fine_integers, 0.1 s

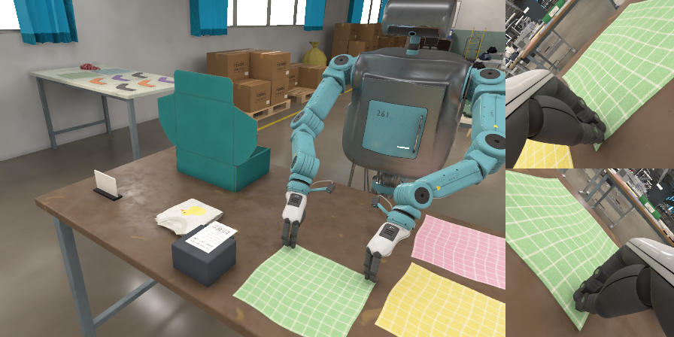R 697 -99 816, 14 3 -99, 97 18 15, 0, tips 14 44 125, 22 50 125, 4 48 125. L 697 122 816, 14 -3 -99, -98 14 -14, 0, tips 14 -44 125, 22 -50 125, 4 -47 125. Base. Camera 1413 230 1395, -76 -50 -42, -56 83 3
69724,-9899,81614,19513,23392,1748,0,1418,4377,12465,2206,4956,12544,401,4797,12505,69746,12240,81638,-19978,22994,-1718,0,1407,-4362,12523,2156,-4977,12547,416,-4718,12545,0,0,0

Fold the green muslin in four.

68947,-9908,81450,19650,23569,1322,0,1708,5996,11857,1979,3740,12066,450,4367,12265,68898,12273,81535,-20086,23121,-1340,28,1683,-6131,11793,1963,-3684,11947,474,-4104,12208,-5,-14,0
